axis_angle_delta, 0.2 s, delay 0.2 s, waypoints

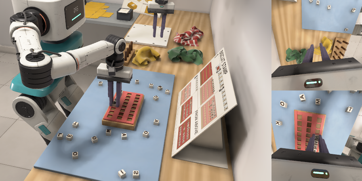R 389 -234 57, 0 -1 -100, -100 1 0, 17. L 501 226 201, 0 0 -100, -97 -23 0, 27. Base. Camera 602 -1035 664, -13 83 -55, 98 19 5

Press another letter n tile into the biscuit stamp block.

right rotation: 0.52 0.34 0.79 0.5; gripper: 2.7
left position: 0.1 0.0 0.0; rotation: 0.11 0.10 -0.99 0.6
base: 0.1 0.0 0.0
